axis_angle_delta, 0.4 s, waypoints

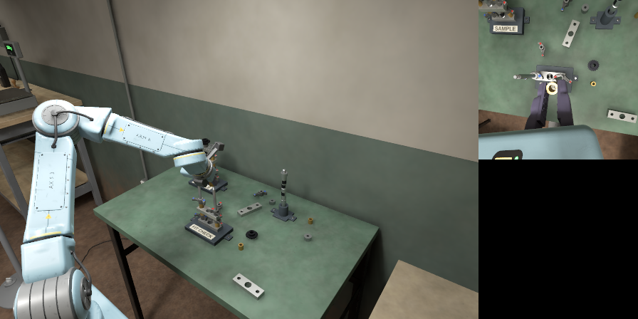R 584 52 222, 56 16 -82, 26 -96 -1, 15. Base. Camera -26 -592 767, 67 58 -47, 63 -77 -5

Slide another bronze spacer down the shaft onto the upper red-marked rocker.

position: 0.8 0.2 -0.4; gripper: 0.0
base: 0.0 0.0 0.0
